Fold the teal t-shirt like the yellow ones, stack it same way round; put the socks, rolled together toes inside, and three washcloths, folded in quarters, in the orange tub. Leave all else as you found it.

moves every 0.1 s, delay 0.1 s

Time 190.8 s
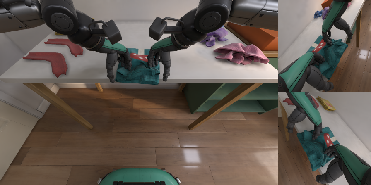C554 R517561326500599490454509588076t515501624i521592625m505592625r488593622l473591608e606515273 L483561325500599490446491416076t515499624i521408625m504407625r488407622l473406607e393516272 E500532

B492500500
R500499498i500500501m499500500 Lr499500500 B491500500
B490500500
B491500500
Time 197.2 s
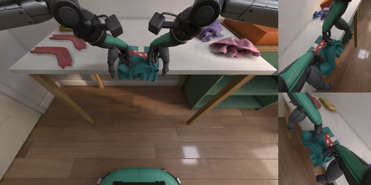C554 R517561332500599489454509588076t515501624i521592626m504593625r488593622l473592608e604515275 L483561331500599489446491416076t515499624i521408625m504407625r488407621l473406607e395516274 E500532

R500499514 L500500514 B484500500
R500500515m500500501 L500500515 B485500500
R500500515 L500500515 B485500500
R500500514 L500500514 B486500500
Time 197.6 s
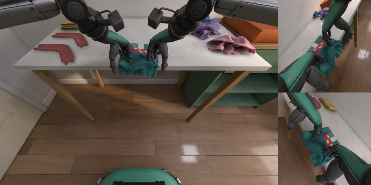C554 R517561339500599490454509588076t515501624i521592626m504593625r488593622l473592608e602516278 L483561338500599489446491416076t515499624i521408625m504407625r487406622l473406607e398517277 E500532

R500500512 L500500512r500501500 B487500500
R500500510i500500499e495497503 L500500511e504497503 B489500500
R500500509m501499499 L500500510 B491500500
R500500507 L500500507 B493500501
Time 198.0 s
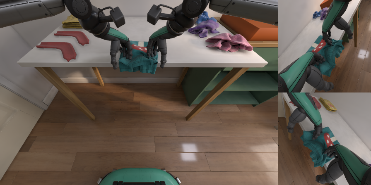C554 R517561344500599490454509588076t515501624i521592625m504593626r488593622l473592608e599516280 L482561343500599489446491416076t515499624i521408625m504407625r487407622l473406607e400517279 E500532

R500500505 L500500504 B495500501
L500500502r500501499
hold
hold
